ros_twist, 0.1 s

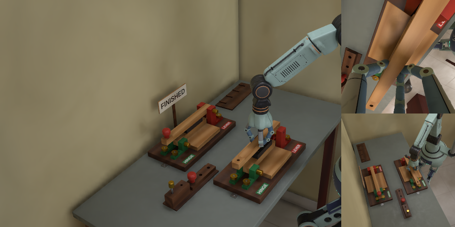R 355 12 143, 0 0 -100, -81 59 0, 19, tips 0 -30 146, 7 9 141, -5 9 142. Base. Camera 517 1391 1150, 11 -85 -52, -99 -7 -9

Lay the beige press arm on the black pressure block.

twist: {linear: {x: -0.005, y: 0.003, z: -0.049}, angular: {x: 0.00, y: 0.00, z: 0.00}}
gripper: {position: 0.004}
thumb: {thumb_x: 0.000, thumb_y: 0.000, thumb_z: 0.000}
index: {index_x: 0.000, index_y: 0.000, index_z: 0.000}
middle: {middle_x: 0.000, middle_y: 0.000, middle_z: 0.000}
cmd_vel: {linear: {x: 0.000, y: 0.000}, angular: {z: 0.00}}
